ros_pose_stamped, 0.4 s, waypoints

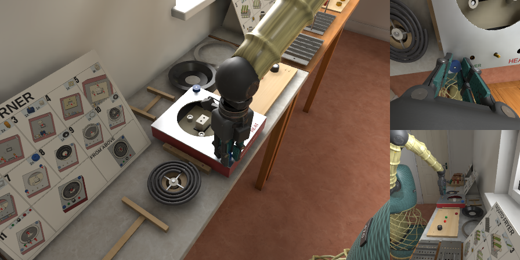R 536 -32 80, -1 0 -100, -43 -90 0, 22. Camera 355 396 664, 37 -57 -74, -83 -56 1
pose: {position: {x: 0.5360, y: -0.0318, z: 0.0799}, orientation: {x: 0.975, y: -0.223, z: -0.004, w: 0.002}}
gripper: {position: 0.0225}

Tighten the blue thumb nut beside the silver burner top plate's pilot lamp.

pose: {position: {x: 0.5362, y: -0.0301, z: 0.0808}, orientation: {x: 0.951, y: -0.310, z: 0.000, w: 0.003}}
gripper: {position: 0.0120}
